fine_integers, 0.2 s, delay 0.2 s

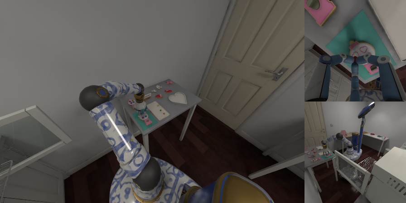R 350 -335 36, 1 0 -100, -100 6 -1, 7, tips 0 -12 133, 9 6 133, -10 5 133. Base. Head -58 43. Camera -16 81 677, 39 -63 -68, -85 -53 0
35018,-33532,3587,-21475,22807,-49,666,0,-1201,13343,883,620,13279,-1003,494,13288,0,0,0,-10136,7426

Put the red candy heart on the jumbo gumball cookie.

34858,-33727,2123,-21579,22711,-42,0,0,-927,13190,683,320,13079,-694,275,13037,14,3,-3,-10129,7427
